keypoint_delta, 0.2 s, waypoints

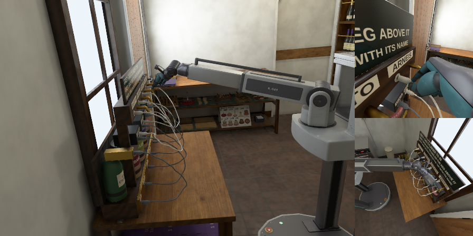R -182 372 1618, -61 79 9, -9 -18 98, 0, tips 16 47 122, 16 62 122, 6 37 81, -8 29 64, -17 31 56. Base. Camera 798, -3 34 94, 100 8 0

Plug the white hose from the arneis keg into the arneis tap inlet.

R485501498500500497500500497t504529482i505475491m501499496r500500499l501500500 B500500500
